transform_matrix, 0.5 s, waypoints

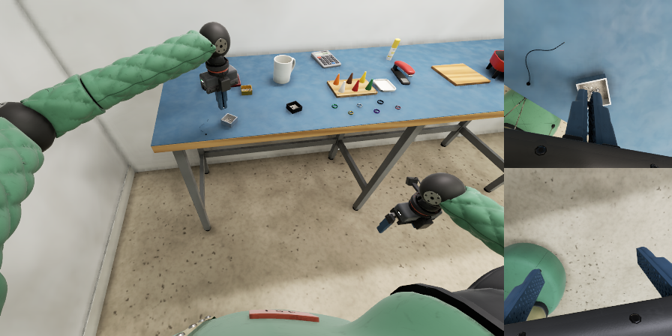R 369 -524 721, 0 0 -100, 0 -100 0, 110. L 801 -7 934, 0 0 -100, 43 -91 0, 4. Camera 135 -15 1392, 63 -9 -77, -14 -99 0
right matrix: 1.000 0.001 -0.002 0.369 0.001 -1.000 0.001 -0.524 -0.002 -0.001 -1.000 0.721; gripper: 0.110
left matrix: 0.905 0.425 0.003 0.801 0.425 -0.905 -0.001 -0.007 0.002 0.002 -1.000 0.934; gripper: 0.004

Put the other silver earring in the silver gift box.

right matrix: 1.000 0.001 -0.001 0.368 0.001 -1.000 0.001 -0.525 -0.001 -0.001 -1.000 0.721
left matrix: 0.905 0.425 0.003 0.799 0.425 -0.905 -0.002 -0.022 0.002 0.003 -1.000 0.896; gripper: 0.000
